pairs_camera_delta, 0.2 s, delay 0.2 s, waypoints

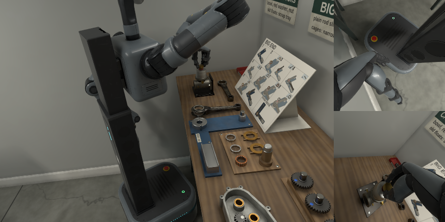R 181 -249 1225, 11 83 54, 81 -39 44, 21, tips 17 27 123, 25 65 124, 6 65 124, -13 40 59. L -267 257 1566, -56 83 7, -81 -53 -25, 96, tips 17 13 122, 29 -106 123, 6 -107 125, -18 -107 121. Base. Camera 1501, -12 -83 -54

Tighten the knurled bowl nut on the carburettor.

R: position x=+0 y=-1 z=+2 rotation rx=+5.5 ry=+42.5 rz=+26.9 grip=-15 thumb thumb_x=+2 thumb_y=+23 thumb_z=-7 index index_x=-1 index_y=-12 index_z=-4 middle middle_x=+0 middle_y=-12 middle_z=-5 ring ring_x=+0 ring_y=+1 ring_z=-1 | L: position x=+0 y=+0 z=+1 rotation rx=-0.4 ry=-0.6 rz=+0.1 | base forward=+0 left=+0 turn_left=+0.0
